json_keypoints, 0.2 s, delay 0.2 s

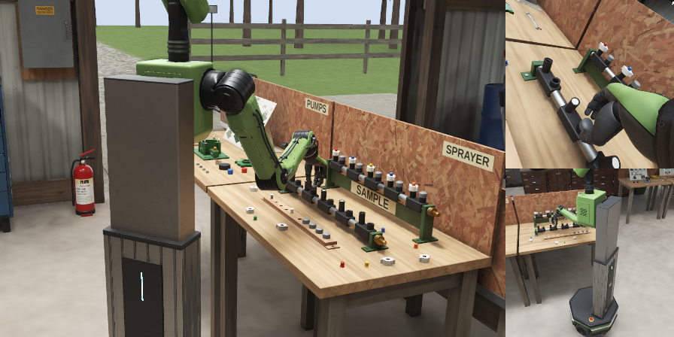R 623 -248 96, 0 0 -100, 96 -27 0, 31, tips 15 24 125, 23 70 125, 6 70 126, -10 40 66. Base. Camera -1433 -888 743, 88 39 -27, 40 -91 2
{"arm": {"points": [623.0, -248.4, 215.6, 598.5, -241.6, 95.6, 647.4, -255.2, 95.6], "thumb": [15.2, 24.0, 124.6], "index": [23.4, 69.6, 125.5], "middle": [6.0, 69.9, 125.7], "ring": [-10.1, 40.2, 65.7]}, "base": [0.0, 0.0, 0.000]}

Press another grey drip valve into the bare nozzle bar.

{"arm": {"points": [586.2, -256.5, 252.5, 560.8, -247.8, 132.4, 611.9, -265.2, 132.5], "thumb": [15.3, 22.2, 124.6], "index": [24.2, 71.2, 125.5], "middle": [6.0, 71.5, 125.7], "ring": [-10.2, 40.6, 65.0]}, "base": [0.1, 0.0, 0.000]}
